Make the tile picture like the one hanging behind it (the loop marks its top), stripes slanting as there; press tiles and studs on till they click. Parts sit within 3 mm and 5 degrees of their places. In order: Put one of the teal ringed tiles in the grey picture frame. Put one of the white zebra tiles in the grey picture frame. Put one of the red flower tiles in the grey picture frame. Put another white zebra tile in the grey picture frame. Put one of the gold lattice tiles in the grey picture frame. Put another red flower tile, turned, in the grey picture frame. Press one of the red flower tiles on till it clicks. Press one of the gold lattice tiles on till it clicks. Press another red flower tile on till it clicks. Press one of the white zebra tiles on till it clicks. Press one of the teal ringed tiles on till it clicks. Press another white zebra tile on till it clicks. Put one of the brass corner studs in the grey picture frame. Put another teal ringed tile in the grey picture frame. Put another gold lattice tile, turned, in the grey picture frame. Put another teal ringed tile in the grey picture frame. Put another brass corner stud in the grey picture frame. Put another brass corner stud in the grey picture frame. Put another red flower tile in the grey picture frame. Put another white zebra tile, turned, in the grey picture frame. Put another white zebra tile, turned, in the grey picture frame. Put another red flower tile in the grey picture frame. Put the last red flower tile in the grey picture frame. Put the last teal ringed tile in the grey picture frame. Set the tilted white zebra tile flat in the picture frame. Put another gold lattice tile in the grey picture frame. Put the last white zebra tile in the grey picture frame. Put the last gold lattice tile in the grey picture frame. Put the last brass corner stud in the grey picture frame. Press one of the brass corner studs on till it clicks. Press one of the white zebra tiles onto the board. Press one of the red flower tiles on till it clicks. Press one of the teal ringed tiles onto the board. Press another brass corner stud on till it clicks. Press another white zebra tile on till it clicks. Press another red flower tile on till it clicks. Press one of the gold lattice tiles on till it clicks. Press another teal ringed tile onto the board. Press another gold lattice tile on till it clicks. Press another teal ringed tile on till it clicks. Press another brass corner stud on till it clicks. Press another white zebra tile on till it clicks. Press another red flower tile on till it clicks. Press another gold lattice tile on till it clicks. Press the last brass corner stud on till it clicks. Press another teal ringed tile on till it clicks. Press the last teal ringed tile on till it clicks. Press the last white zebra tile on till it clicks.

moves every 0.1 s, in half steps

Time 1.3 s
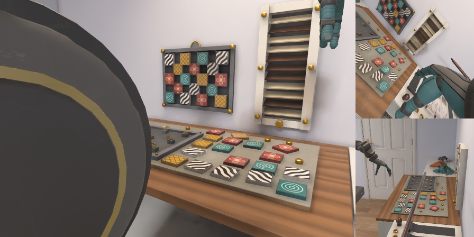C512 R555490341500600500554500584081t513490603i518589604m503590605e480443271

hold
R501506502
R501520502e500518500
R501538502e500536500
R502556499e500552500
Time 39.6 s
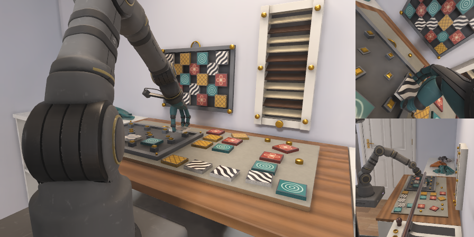C512 R499551452500600500554500584051t513505604i518569605m503569605e468468359

R416500579502502499500
R445500552
hold
hold
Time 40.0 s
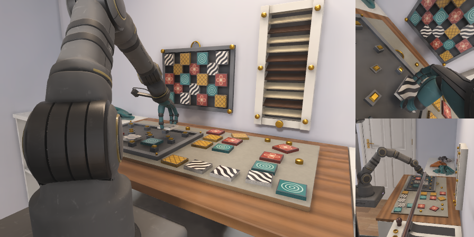C512 R490551460501600501555499584051t513505604i518569605m503569605e463473365

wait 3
R502498499
hold
R504496498
hold
hold
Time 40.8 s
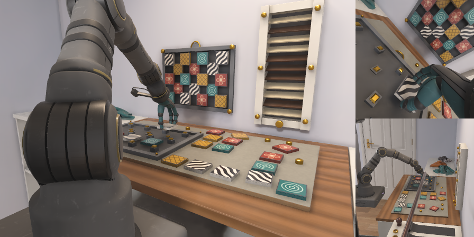C512 R490551460501600501555499584051t513505604i518569605m503569605e463473366

hold
hold
R503514501
R503528501
R503542501
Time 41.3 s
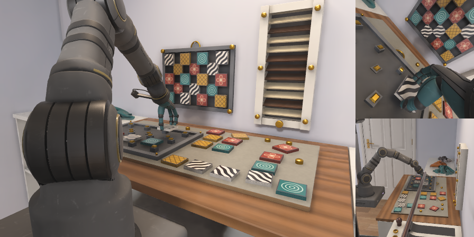C512 R490553461501600501555499584051t513505604i518569605m503569605e463474366

R503546501
R503542501
R502532499
R502520499
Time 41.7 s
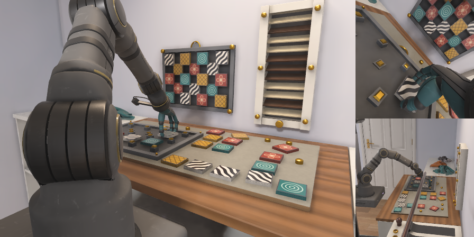C512 R490559461501600501555499584051t513505604i518569605m503569605e462476369

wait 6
R502502499
hold
hold
R502500499t500511500i500492500m500496500
Rt500504500i500497500m500499500
Rt500499500i500501500m500501500
R502496499t500499500i500501500m500501500
R504476498t500498500i500502500m500502500
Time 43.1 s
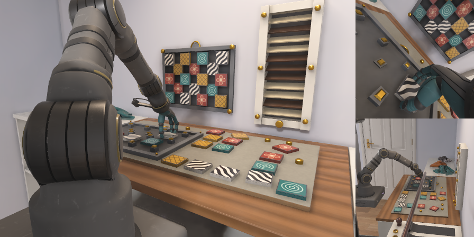C512 R490560461501600501555499584055t513504604i518570605m503571605e462477369

R510456493t499500500i500501500m500501500
R535442477t500497500i500503500m500503500
R565442454t500496500i500508500m500507500
R594458436t500497500i500507500
